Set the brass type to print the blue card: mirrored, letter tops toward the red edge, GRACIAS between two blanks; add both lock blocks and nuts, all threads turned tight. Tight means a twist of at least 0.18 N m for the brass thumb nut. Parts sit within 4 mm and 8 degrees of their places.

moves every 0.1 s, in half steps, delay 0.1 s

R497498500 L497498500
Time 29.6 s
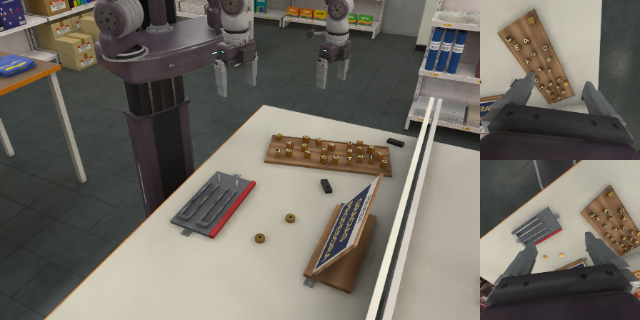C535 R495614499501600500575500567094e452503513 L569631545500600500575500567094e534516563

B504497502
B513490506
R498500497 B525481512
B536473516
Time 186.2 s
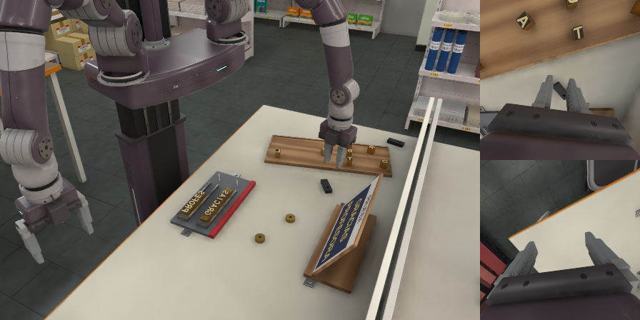C535 R408645386500600500568500573094e413528422 L572672493499600499576500435029e548555515

L624500534501508497500
L623500532501506497500
L610504531501506497500
L592508528501506497500
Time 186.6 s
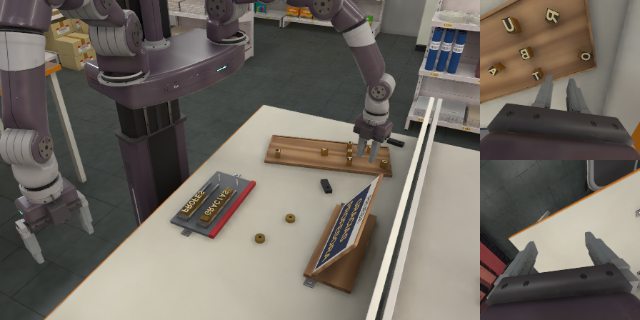C535 R408645386500600500568500573094e413528422 L599673500499600500573500432029e557567523

L563512518
L533512508499502498500
L511506503
hold
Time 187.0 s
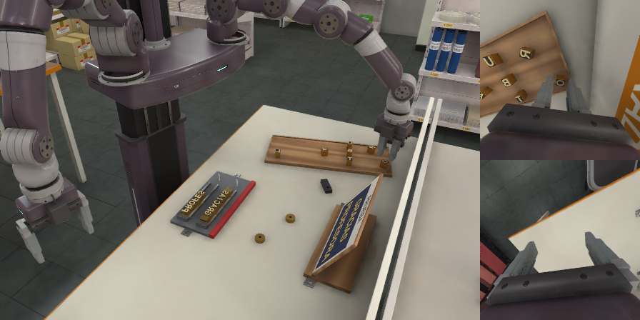C535 R408645386500600500568500573094e413528422 L610675503499600500571500429029e559576526

hold
hold
hold
L498506501500504500500
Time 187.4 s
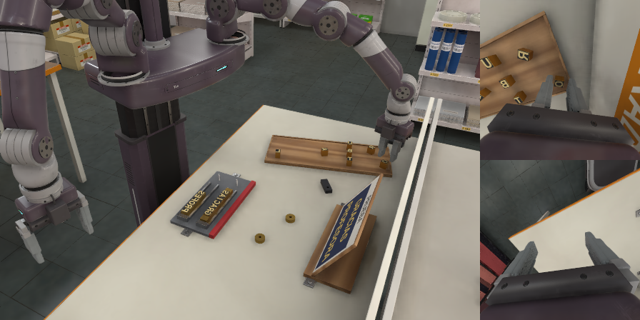C535 R408645386500600500568500573094e413528422 L610675503500600500571500429029e559576526

L497512499500506500500
L497516499500504500500
L498518501
L498516504
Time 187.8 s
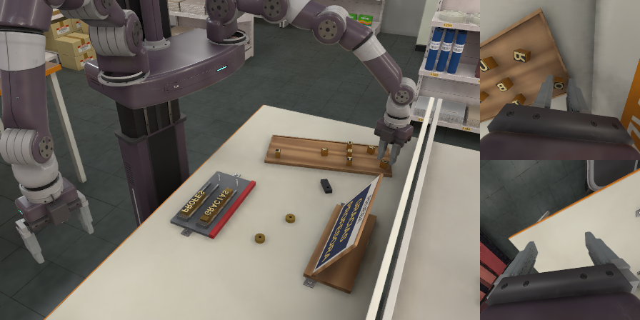C535 R408645386500600500568500573094e413528422 L610679503500600500569500427029e559580526

L499512503
L498506501
L498502501500500500471
hold
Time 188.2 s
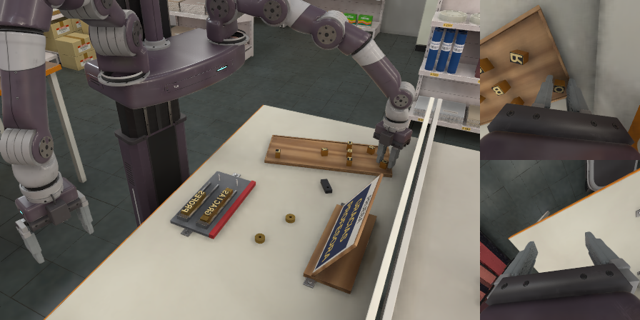C535 R408645386500600500568500573094e413528422 L610681503500600500569500427019e559582526

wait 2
L499498503
L499486503
L499474503
L498460501
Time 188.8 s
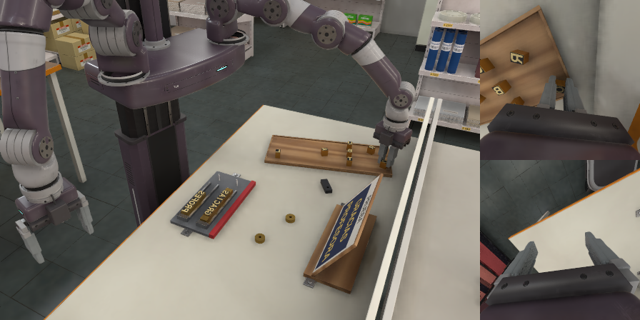C535 R408645386500600500568500573094e413528422 L610679503500600500569500427019e559579526

L494454501
L479460496
L455474492500498500500
L425486485500494500500
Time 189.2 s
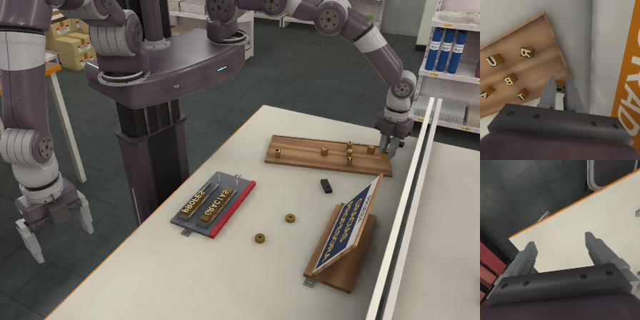C535 R408645386500600500568500573094e413528422 L605671502500600500569500428019e558567524

L398494479500492500500
L381498475501492502500
L374498474499492503500
L374498474499492503500
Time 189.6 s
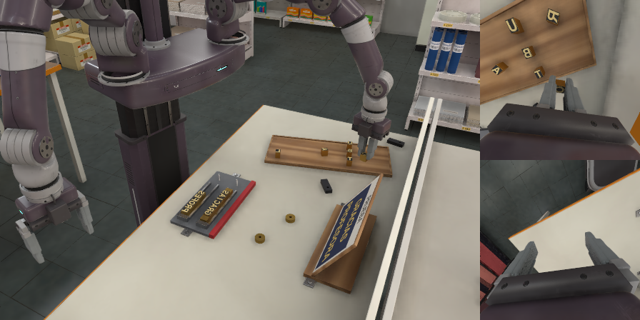C535 R408645386500600500568500573094e413528422 L584670497501600500573499432019e549554517

L374498474499490503500
L374498474501490502500
L374500474501492502500
L374500474499492503500
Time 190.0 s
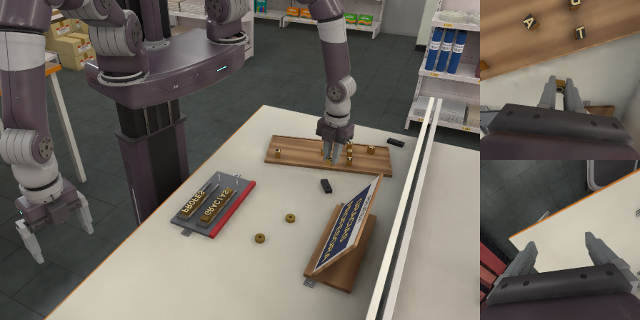C535 R408645386500600500568500573094e413528422 L557670491501600501578500437019e536547507

L376500473498492501500
L376500473498492501500
L374500474499490503500
L374498474501490502500
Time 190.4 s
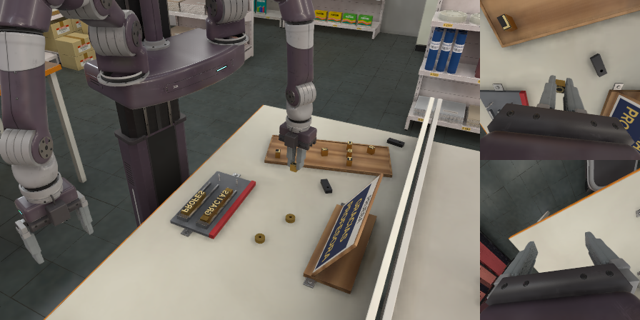C535 R408645386500600500568500573094e413528422 L530670485501600500582499442019e519545498

L376498473501492502500
L374498472500492500500
L373500473498490501500
L374500472498490501500
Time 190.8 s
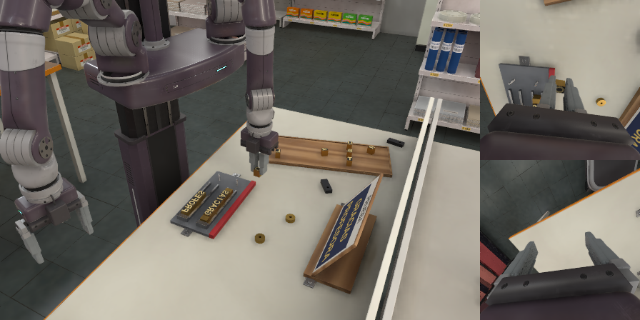C535 R408645386500600500568500573094e413528422 L502670479500600500585500448019e497544490

L377500472500492500500
L390504474500492500500
L405508476500494500500
L438512487498496501500
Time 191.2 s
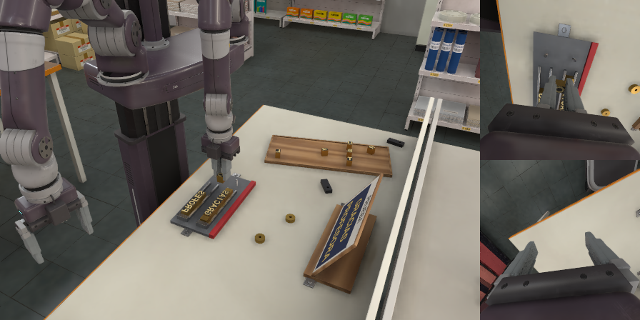C535 R407645386500600500568500573094e413528422 L477671473501600500589499454019e477546488

L468512494
L487508498
hold
hold
